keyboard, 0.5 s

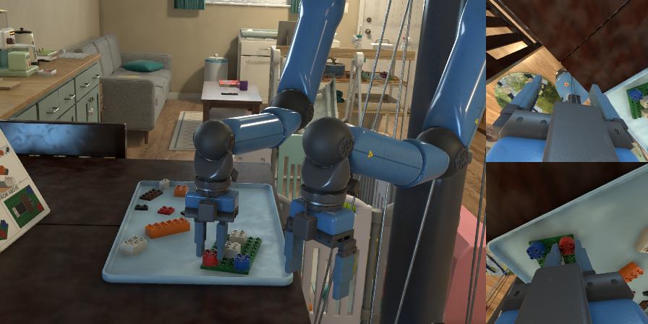R -43 507 1058, 0 100 0, -98 0 19, 30. L 135 447 848, 0 100 0, -64 0 77, 94. Base. Camera 547, 1 29 96, 100 -4 0

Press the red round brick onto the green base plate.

R> f6 x12
